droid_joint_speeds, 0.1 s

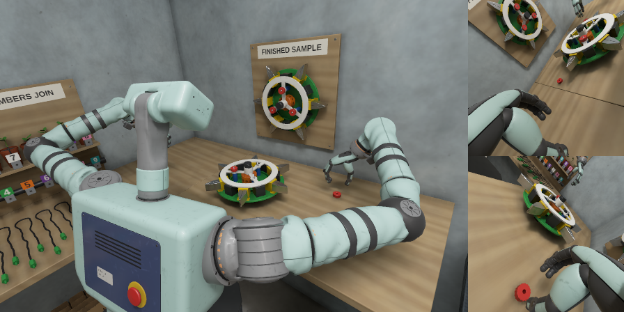R joints 75 67 -30 73 149 -116 -22, 592 -305 914, -1 1 -100, 8 100 1, 41, tips 12 13 104, 20 66 105, 5 66 105. L joints 114 117 -78 113 143 -78 10, 468 366 1019, -1 -1 -100, -82 57 0, 49, tips 13 -9 104, 20 -70 105, 5 -70 105. Torso joints 119. Base. Camera -178 -394 1363, 77 49 -41, 49 -87 -11

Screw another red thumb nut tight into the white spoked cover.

[-0.03, 0.00, 0.01, 0.00, -0.02, 0.01, -0.03, 0.49, 0.000, 0.000, 0.000, 0.000, 0.000, 0.000, 0.000, 0.000, 0.000, 0.00, 0.00, 0.00, 0.00, 0.00, 0.00, 0.00, 0.40, 0.000, 0.000, 0.000, 0.000, 0.000, 0.000, 0.000, 0.000, 0.000, 0.000, 0.000, 0.000, 0.00]
